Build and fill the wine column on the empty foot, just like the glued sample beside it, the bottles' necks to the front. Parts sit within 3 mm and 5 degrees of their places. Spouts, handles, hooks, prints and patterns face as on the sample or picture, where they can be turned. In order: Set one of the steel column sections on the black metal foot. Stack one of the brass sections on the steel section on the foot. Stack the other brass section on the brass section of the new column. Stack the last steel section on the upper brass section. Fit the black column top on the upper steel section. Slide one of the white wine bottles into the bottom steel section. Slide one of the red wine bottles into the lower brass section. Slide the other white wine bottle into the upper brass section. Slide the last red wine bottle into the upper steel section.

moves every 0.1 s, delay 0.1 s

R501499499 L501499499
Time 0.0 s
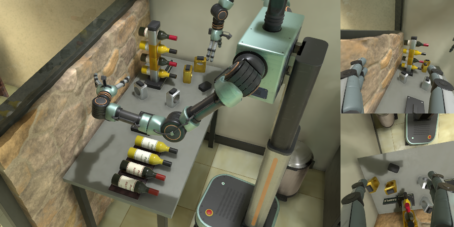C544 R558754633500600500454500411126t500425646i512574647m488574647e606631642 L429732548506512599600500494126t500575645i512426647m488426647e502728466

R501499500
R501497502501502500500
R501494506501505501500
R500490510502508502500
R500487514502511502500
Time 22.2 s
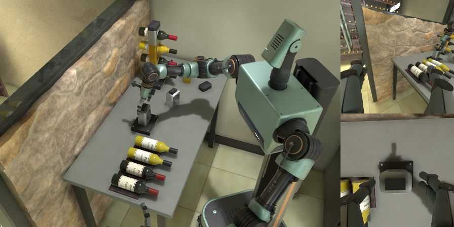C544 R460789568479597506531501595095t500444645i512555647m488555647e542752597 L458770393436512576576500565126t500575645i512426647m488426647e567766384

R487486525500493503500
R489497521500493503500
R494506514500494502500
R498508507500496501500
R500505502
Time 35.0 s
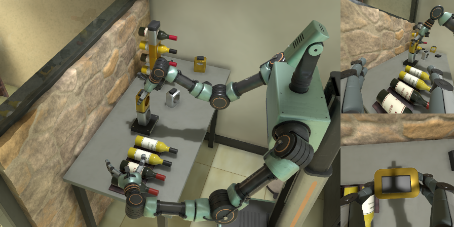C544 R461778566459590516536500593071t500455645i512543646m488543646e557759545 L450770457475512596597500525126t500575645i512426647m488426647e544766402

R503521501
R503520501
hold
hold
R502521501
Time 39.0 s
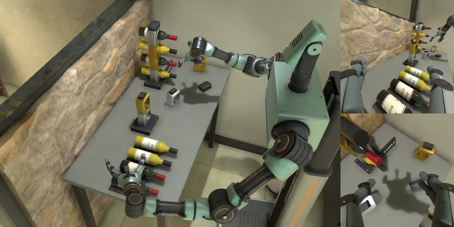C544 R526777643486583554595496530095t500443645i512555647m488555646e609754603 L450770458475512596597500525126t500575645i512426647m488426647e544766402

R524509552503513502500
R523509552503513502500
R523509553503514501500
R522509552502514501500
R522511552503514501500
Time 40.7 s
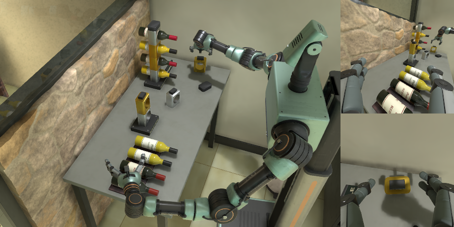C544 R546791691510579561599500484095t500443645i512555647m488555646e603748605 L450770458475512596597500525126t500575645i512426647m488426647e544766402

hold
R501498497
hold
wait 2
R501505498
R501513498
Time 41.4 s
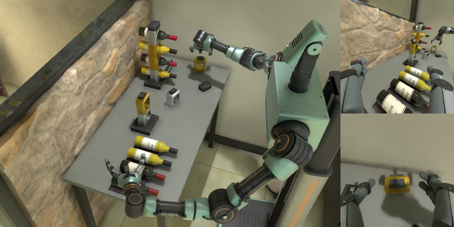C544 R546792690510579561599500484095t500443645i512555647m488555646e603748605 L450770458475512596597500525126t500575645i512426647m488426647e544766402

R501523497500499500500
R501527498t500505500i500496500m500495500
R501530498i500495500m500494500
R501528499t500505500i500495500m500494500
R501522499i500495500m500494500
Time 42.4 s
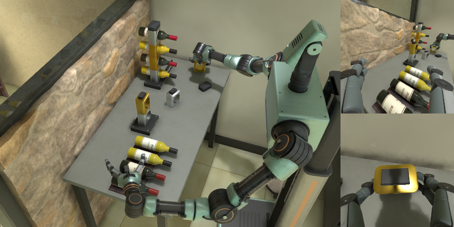C544 R546811690509579561599500485076t500451645i512544646m488543646e599753600 L450770458475512596597500525126t500575645i512426647m488426647e544766402

Rt500499500i500495500
Rt500506500m500495500
Rt500521499i500486499m500484499
Rt500535494i500476496m500474496
R501497499t500538492i500472495m500471495
R501488499500499500500t500538491i500471494m500470494
R500477497500498500500i500470494m500469494
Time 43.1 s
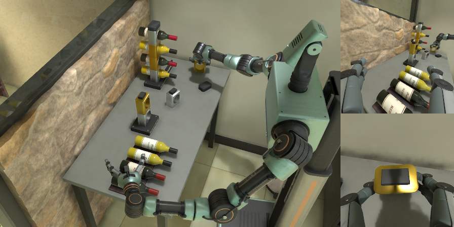C544 R546810690509579561599500486072t500454645i512542647m488542646e599753601 L450770458475512596597500525126t500575645i512426647m488426647e544766402

R498466491500495501500
R495461481500492501500
R490460469500489500500
R485464458500488500500
R482470451500487500500
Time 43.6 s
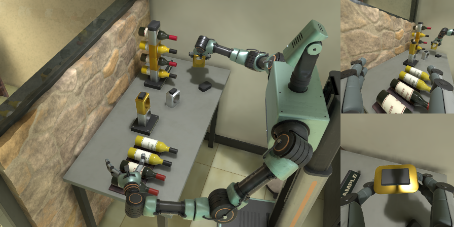C544 R541792679499579562600500500071t500454645i512542647m488542646e612749606 L450770458475512596597500525126t500575645i512426647m488426647e544766402

R482474448500486500500
R482478448500487500500
R481479448500487500500
R480479447499487500500
R480480449499487500500
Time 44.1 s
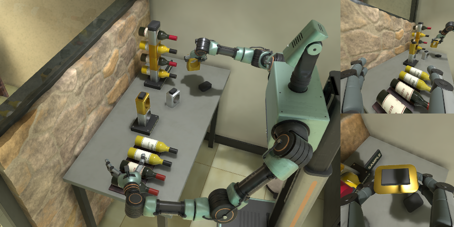C544 R531781652485579560597500524071t500454645i512542647m488542646e617748607 L450770458475512596597500525126t500575645i512426647m488426647e544766402

R479479449500487500500
R479479449500487500500
R477480450500487500500
R475480452500487500500
R473480454500487500500
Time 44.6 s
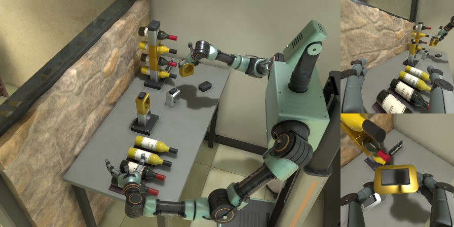C544 R518772627472579555589500546071t500454645i512542647m488542646e606760597 L450770458475512596597500525126t500575645i512426647m488426647e544766402

R470480454500486501500
R468480455500486501500
R466481457500487500500
R464481459500487500500
R464481460500487500500
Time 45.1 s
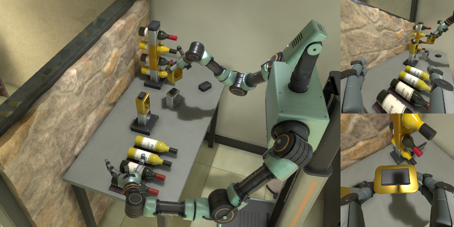C544 R501762604460579547576500565071t500454645i512542647m488542646e583770576 L450770458475512596597500525126t500575645i512426647m488426647e544766402

R463481460500487501500
R464482461500487501500
R463481461500487500500
R462480460500486500500
R462482460500486501500
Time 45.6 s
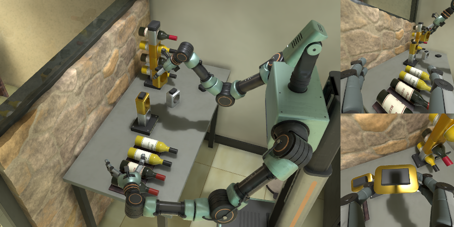C544 R481753584450579536558500581071t500454645i512542647m488542646e564765554 L450770458475512596597500525126t500575645i512426647m488426647e544766402

R463484461500486501500
R464489462500485501500
R468495466500486501500
R479500477500489500500
R492501491
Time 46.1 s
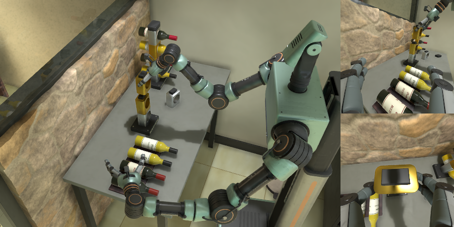C544 R463749566443579523537500593071t500454645i512542647m488542646e555757542 L450770458475512596597500525126t500575645i512426647m488426647e544766402

R499501498500498501500
hold
hold
hold
hold
hold
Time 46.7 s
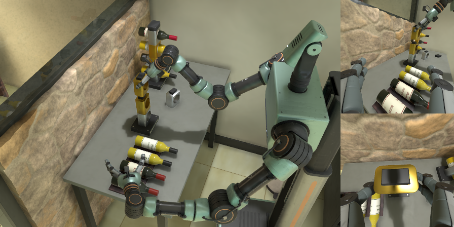C544 R462750565442578522536500593071t500454645i512542647m488542646e555757542 L450770458475512596597500525126t500575645i512426647m488426647e544766402

R502499501
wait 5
R502499501
hold
hold
hold
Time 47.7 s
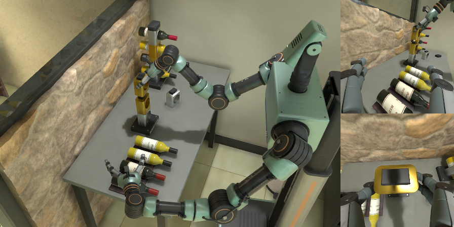C544 R462750565442578522536500593071t500454645i512542647m488542646e555757543 L450770458475512596597500525126t500575645i512426647m488426647e544766402

R503505500
R504511501
R503514501500500501500
R502511501
R502512500
R501513500
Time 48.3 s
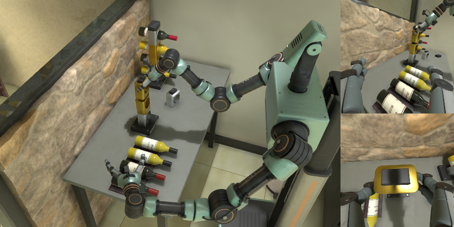C544 R463755566441578522536500593071t500454645i512542647m488542646e558761542 L450770458475512596597500525126t500575645i512426647m488426647e544766402

R500516501
R500520502
R499524503
R499525503
R499521502
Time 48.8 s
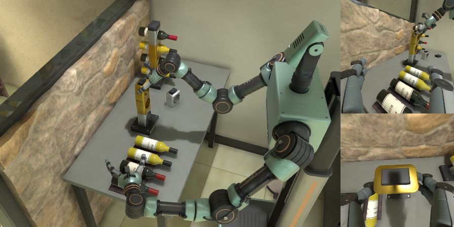C544 R463759565439576523536501593071t500454645i512542646m488542646e560763542 L450770457475512596597500525126t500575645i512426647m488426647e544766403

R500520502
hold
hold
R500512502
R501505501t500529496i500478497m500477497
R501502501t500510500i500492500m500492500
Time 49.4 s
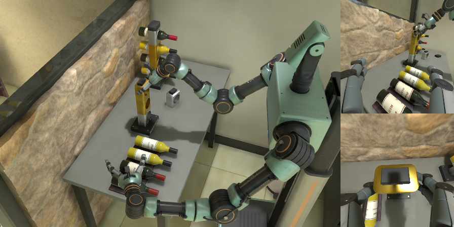C544 R463759565440577523536500593071t500454645i512542646m488542646e560763542 L450770457475512596597500525126t500575645i512426647m488426647e544766403

R502500501t500499500i500501500m500501500
R502500501t500498500i500502500m500502500
R502498501t500497500i500503500m500503500
R502490501t500497500i500504500m500504500
R502478501t500490500i500511500m500512500
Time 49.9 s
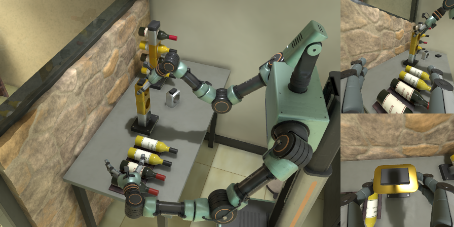C544 R463759565442578522536500593078t500450645i512545647m488545646e559762542 L450770458475512596597500525126t500575645i512426647m488426647e544766402

R502464502500500499500t500492500m500510500
R502456504t500496501
R503459510499500498500
R506472517498501497500
R509484527498501497500t500501500
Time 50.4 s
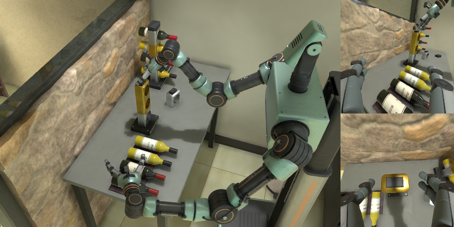C544 R464742568443579522536500593095t500443646i512555647m488555646e551751548 L450770457475512596597500525126t500575645i512426647m488426647e544766402

R511494535499501497500
R512506543499500496500
R513515547498500496500
R513524544498501496500
R511530536498501496500
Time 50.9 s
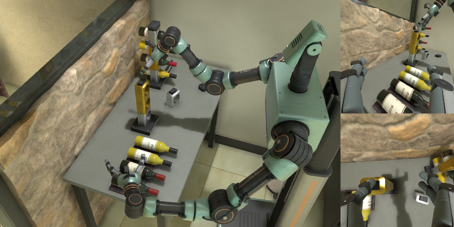C544 R469743588449584520537500593094t500443645i512555647m488555646e556750566 L450770458475512596597500525126t500575645i512426647m488426647e544766402

R508539526499501496500
R506548520499501496500
R504553512498501496500
R503555508498501495500
R502552503498500496500
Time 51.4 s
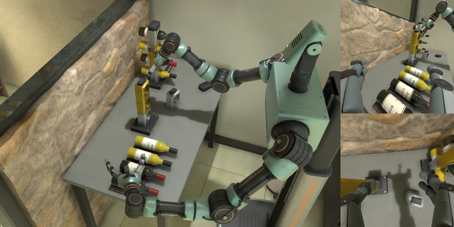C544 R472767600456588518539500592094t500443645i512555647m488555646e564757571 L450770458475512596597500525126t500575645i512426647m488426647e544766402

R501547500499500497500
R501537499499500497500
R501523500
R501511500
hold
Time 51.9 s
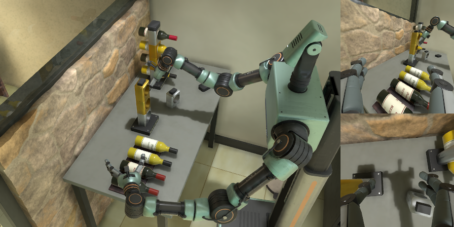C544 R472786600461591516539500592094t500443645i512555647m488555646e567761569 L450770458475512596597500525126t500575645i512426647m488426647e544766402

hold
hold
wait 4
B500503495
B501513482
B502527464
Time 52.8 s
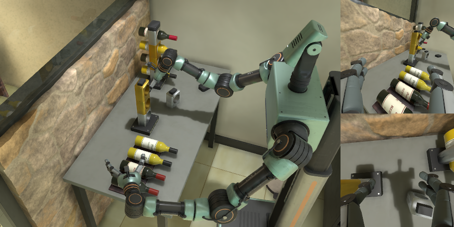C544 R473787601461590517539500592094t500443645i512555647m488555646e569761569 L450770459476512596597500524126t500575645i512426647m488426647e543766402

B504541447
B505548437
B505549436
B505545439
B504536451
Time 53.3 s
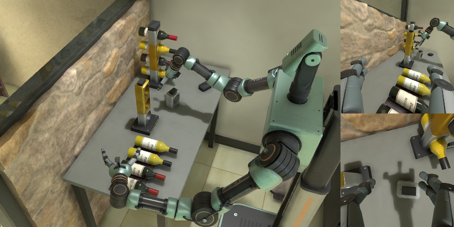C544 R494786607465590524557500582094t500443645i512555647m488555646e582761557 L443770472496512599600500504126t500575645i512426647m488426647e522766399

B502523468
hold
hold
R503499502
hold
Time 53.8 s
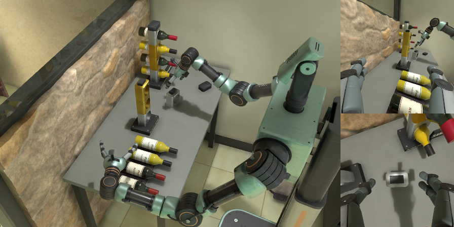C544 R502787610467590527563500578094t500443645i512555647m488555646e585761554 L441770479503512599600500497126t500575645i512426647m488426647e517766400

hold
hold
hold
hold
hold
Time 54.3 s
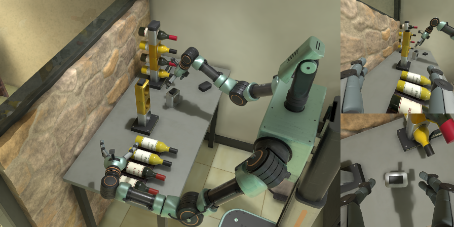C544 R502787609467590527563500578094t500443645i512555647m488555646e585761554 L441770479503512599600500497126t500575645i512426647m488426647e517766400

R501503499
R501507498
R501509498
R501508499500501500500
R502505499
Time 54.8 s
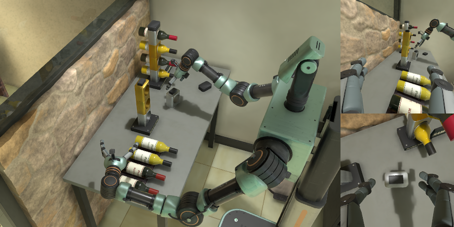C544 R502790609467590527563500578094t500443645i512555647m488555646e586762553 L441770479503512599600500497126t500575645i512426647m488426647e517766400

R502502499
hold
R501499500
hold
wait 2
R500506499
